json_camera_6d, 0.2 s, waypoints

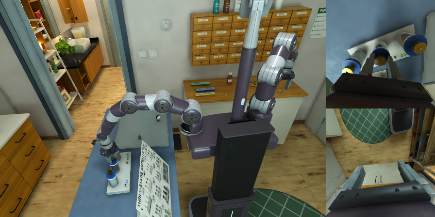R 758 -132 1262, 6 81 59, -99 11 -4, 94. L -326 321 1227, 6 80 59, 43 -56 71, 35. Base. Camera 1111, -6 -81 -59
{"right": {"position": [0.758, -0.132, 1.262], "rotation": [0.101, 0.582, -0.807, -0.993, 0.110, -0.044], "gripper": 0.094}, "left": {"position": [-0.326, 0.321, 1.227], "rotation": [-0.901, -0.210, 0.380, 0.430, -0.557, 0.711], "gripper": 0.035}, "base": [0.000, 0.000, 0.000]}

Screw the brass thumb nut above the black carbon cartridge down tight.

{"right": {"position": [0.758, -0.132, 1.262], "rotation": [0.101, 0.582, -0.807, -0.993, 0.111, -0.044], "gripper": 0.094}, "left": {"position": [-0.326, 0.320, 1.226], "rotation": [-0.916, -0.189, 0.353, 0.396, -0.558, 0.729], "gripper": 0.035}, "base": [0.000, 0.000, 0.000]}
